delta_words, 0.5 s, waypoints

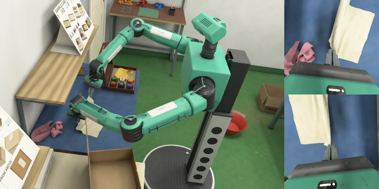R -196 1117 1398, -16 98 -11, -98 -15 16, 2. L -235 1149 1189, -7 93 36, 98 13 -13, 2. Base. Camera 2007, 8 61 79, 99 -13 0

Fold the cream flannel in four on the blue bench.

R right 1 down 3 near 2 cw 4 tipleft 1 open 1 L left 13 down 18 away 3 tipnear 2 cw 2 tipleft 1 open 1 B500500500
